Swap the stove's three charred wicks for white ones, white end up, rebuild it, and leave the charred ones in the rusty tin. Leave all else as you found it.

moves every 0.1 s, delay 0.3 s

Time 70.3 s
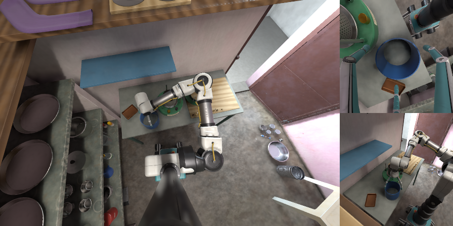C569 R457728330500600500428500431175t500405700i582548700m417548699e543631339

R547479537t500511500i490494500m510494500e548495491
R544483542t500511500i491494500m510494500e542498491
R540487547t500502500i500500499m501500500e536499491
R537490549t500506500i492495501m509495501
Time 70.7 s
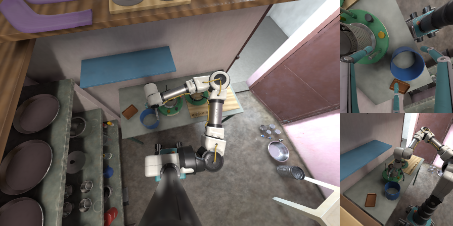C569 R475716340499600500428500431152t500417700i572541700m428541700e565624336

R534493552t500501500i499499500m502499500
R532497553t500503500i496498500
R526501549t500504500i495497500m504497500
R520505542t500514501i482490501m517490501e504508501
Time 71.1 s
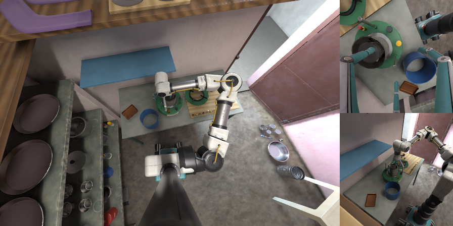C569 R489712358500600500428499431135t500425700i564537700m437537700e576625334

R512511527t500501500i499499500m501499500
R505515514t500496499i505503499m495503499
R501512504
R500506501
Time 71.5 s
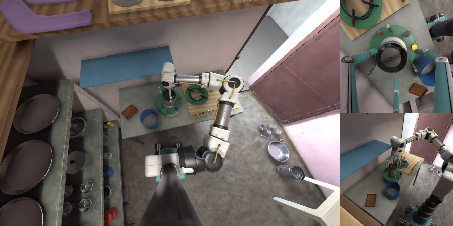C569 R497714373500600499428499431113t500434701i553531701m447531701e578628334

R499501499
Ri501501500
hold
hold
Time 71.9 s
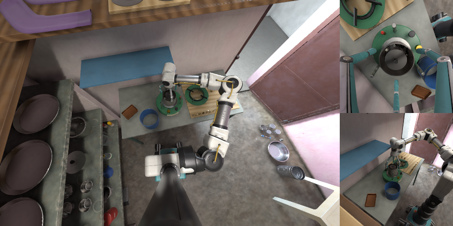C569 R497718375500600500428500431133t500426699i563536699m437536699e578630334

R498501498
R496503497
R496508497
R497512498
R499514499
R500513499t500504500i498499500m503499500
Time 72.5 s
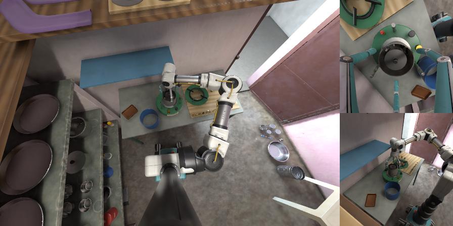C569 R497719375500600500428500431133t500426699i563537700m437536699e578631335

R500509499t500509500i493496500m507496500
R499505499t500513500i490494500m510494500
R499502499t500513500i490494500m510494500
Rt500502500i499499500m502499500
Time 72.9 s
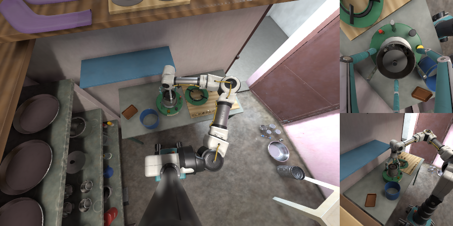C569 R497724374500600500428500431130t500429699i563536699m438536699e578633335

Rt500509501i490494501m511493501
R499498498t500517500i480489500m521487500
R499488498t500523500i475486499m527484499
R499476498
R498460499i476486499e500480495
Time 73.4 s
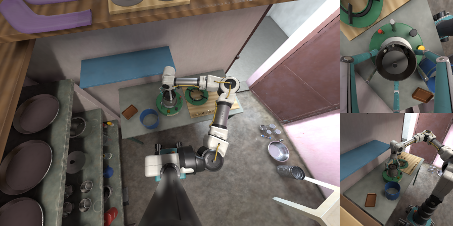C569 R497725375500600500427500431115t500435699i555532700m444532699e578634335

R499449498i476485499m526483499e500474493
R498443499
R499443499
R499452499
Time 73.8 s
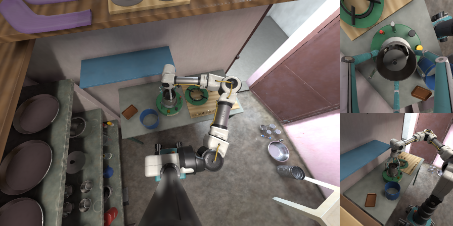C569 R496716374500600500428500431114t500437699i554532700m445533699e578628333

R499463499
R499478498
hold
hold
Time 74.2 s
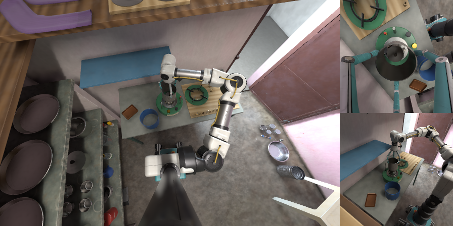C569 R497698375500600500428500431114t500437699i554532700m445533699e578621331

hold
R499487499e499494498
R498477498e498489496
R493472495e495487496
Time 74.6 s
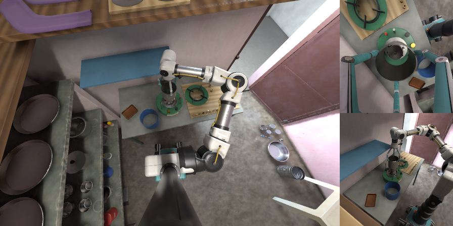C569 R497694374500600500428500431114t500437699i554532700m445533699e577620331

R486477490e491489498
R473485482e483490501
R460493474e476492504
R450500466e469493505
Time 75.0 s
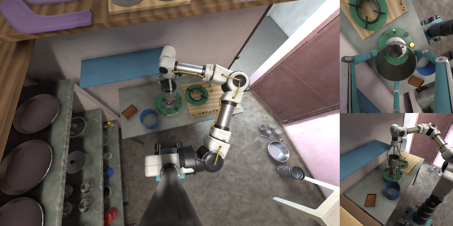C569 R495687373500600500428500431114t500437699i554532700m445533699e576616330

R446504463m525482499e465495506
R445507462e463496505
R445508463e461498505
R445511462e459499504
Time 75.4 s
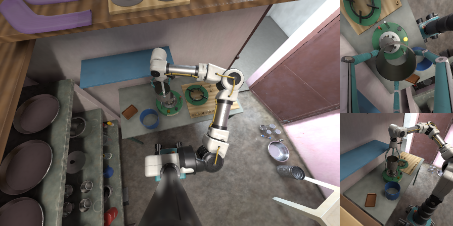C569 R480686363501600500428501431114t500437699i554532700m445532699e565612331

R445512462e458501503
R446514463e455501501
R446515464e454504500
R447517464e453505498
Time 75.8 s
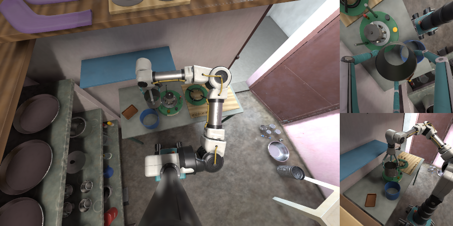C569 R461690350501600500428501431114t500437699i554532700m445532699e550611332

R447519464e452508497
R448521464e451509495
R449523464e451511493
R450527465e451513491
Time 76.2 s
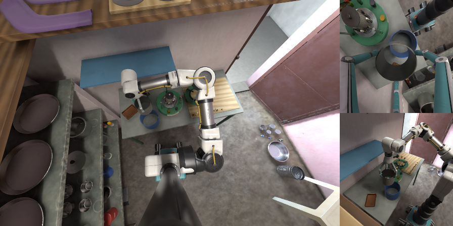C569 R443696337501600500428501431114t500437699i554532700m445532699e533612331

R451530466e451517490
R453534468e453520489
R456538470e455523488
R463545475e460528490
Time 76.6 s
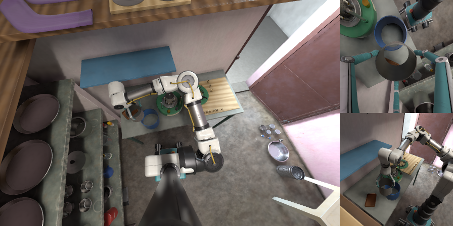C569 R425705325501600500428501431114t500437699i554532700m445532699e515617328

R471552480e468530492
R482556487e479540500
R492558493e489547506
R499551497e499552511
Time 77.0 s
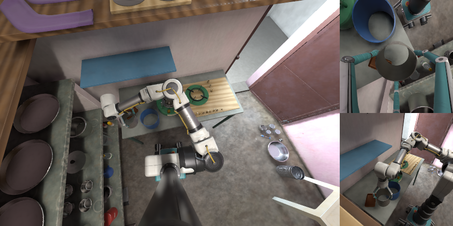C569 R412721316501600500428501431114t500437699i554532700m445532699e501626324

R501542499e500544508
R501530499e501532505
R501522499e501524503
R501512499e501515502
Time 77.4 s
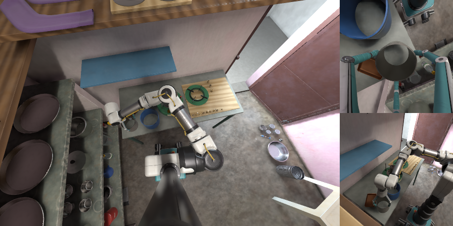C569 R410740314501600500428500431114t500437699i554532700m445532699e498642326

Re503509502
Ri477484499
hold
hold
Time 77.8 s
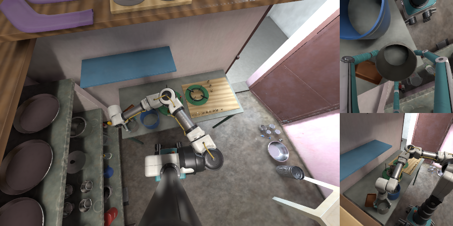C569 R410746315500600500428500431114t500437699i554532700m445532699e498649327

Rt500516500i482488500m519487500
R500499499t500505500i494496500m506496500
Rt500499500i501500500m499500500
R500497499t500499500i501501500m499501500
R500488499t500499500i502501500m499501500
R502476500t500498500i502501500m498501500
R509466505t500494500i505503500m495502500
R518462511t500492500i507504500m493503500
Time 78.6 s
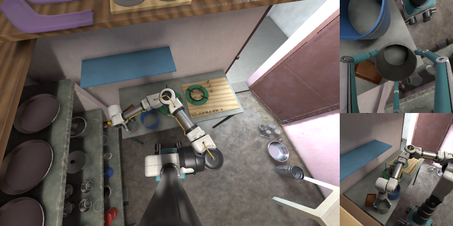C569 R410746315500600500428500431118t500434699i556533700m443533699e498649327

R531464520i505503500m495502500e534477515
R542467527t500505500i497498500m504498500e544478518
R550472531t500513500i490494500m510494500e551481519
R553476533t500513500i490494500m511494500e554484517
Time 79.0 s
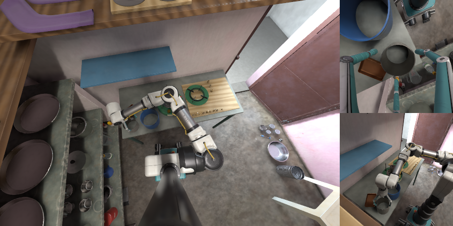C569 R414735317500600500428500431131t500428699i562536700m437536699e505642331

R554478535t500513500i490494500m511494500e554485514
R554481535t500506500i490494500m510494500
R554483535t500506500i496497500m505497500
R554484535t500504500i496497500m504498500
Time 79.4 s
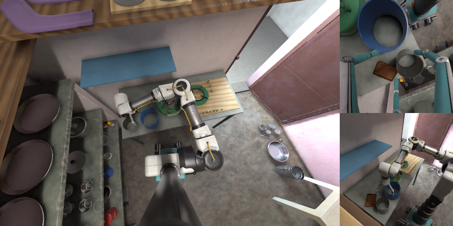C569 R431725329500600500428500431109t500440699i553531700m447531699e524635337

R554486535t500507500i495497500m506497500
R554487535t500502500i498499500m501499500e551495501
R554489535e550494498
R554489536m498501500
